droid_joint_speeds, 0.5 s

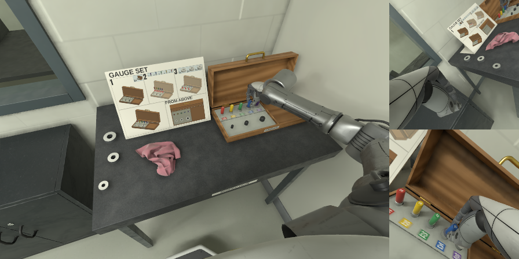R joints 24 59 -31 88 46 -47 28, 687 -498 68, 5 1 -100, 100 0 5, 3, tips 16 37 134, 18 64 135, 7 48 68, -11 47 60. L joints -32 90 13 130 73 -36 11, 450 470 190, 3 -2 -100, -91 42 -3, 0, tips 17 -39 135, 17 -61 136, 7 -47 80, -11 -44 71. Torso joints 836. Base. Head -18 50. Camera 128 -23 670, 61 -20 -77, -31 -95 0

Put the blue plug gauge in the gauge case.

[0.00, -0.01, 0.00, -0.01, -0.01, 0.01, 0.00, 1.00, -0.001, -0.004, 0.002, -0.001, 0.002, 0.003, 0.000, 0.000, 0.000, 0.000, 0.000, 0.000, 0.00, 0.00, 0.00, 0.00, 0.00, 0.00, 0.00, 1.00, 0.000, 0.000, 0.000, 0.000, 0.000, 0.000, 0.000, 0.000, 0.000, 0.000, 0.000, 0.000, 0.000, 0.000, 0.000, 0.000, 0.00, 0.00]
